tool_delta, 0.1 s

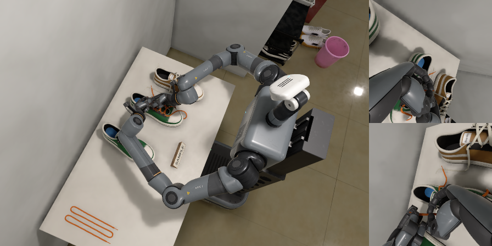R -28 1313 566, -87 27 -41, -5 78 63, 0, tips 17 38 108, 24 51 110, 6 44 72, -13 40 64. L -32 1274 585, 62 14 77, 47 -85 -23, 0, tips 17 -40 107, 24 -50 109, 6 -45 64, -14 -43 56. Base. Camera 1452, 10 93 34, 99 -11 0

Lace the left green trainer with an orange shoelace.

R499501500500500500500t501506497i500494497m500500498r500500498 L501501500500500500500t501504500i501494500m500501507r500501505 B500500500
